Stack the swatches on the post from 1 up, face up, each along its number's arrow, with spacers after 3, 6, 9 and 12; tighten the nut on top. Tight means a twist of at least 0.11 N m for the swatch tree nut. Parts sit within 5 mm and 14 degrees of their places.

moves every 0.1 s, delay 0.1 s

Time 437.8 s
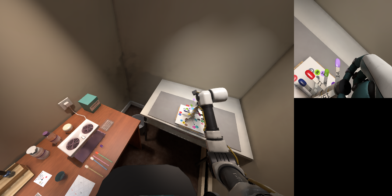C546 R592636366499600500539501592012t517528607i518566608m507545563r490542556l478542551e575619271

R498498498499561499500
R498498498499561499500
R498497498499561499500
R498497499499560499500
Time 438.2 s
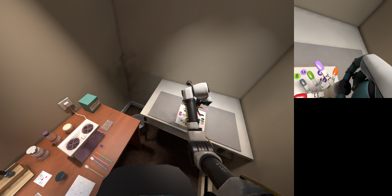C546 R592636366499600500593501537012t517528607i518565607m507545563r490543556l478542551e557619281

R498497499499554499500
R498497499499544499500
R498497499499527499500
hold
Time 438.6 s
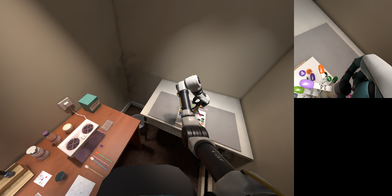C546 R592636365500600500596501472012t516528607i518565607m507545563r490543556l478542551e551608295

Rt501505498i500495498
R499497498t502504498i500496498
Rt502503499i500497499
Ri500498499m500500501r500500501l500500501
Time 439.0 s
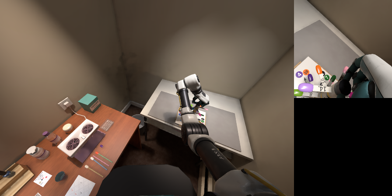C546 R592636365500600500595500468013t517528607i517566608m507545563r490543556l478542551e550606297

Rt500501500i500499500
Rt499500500i500499500m500500499r500500499l500500499
Rt499498500i500502500m500500499r500500499l500500499
Rt499498500
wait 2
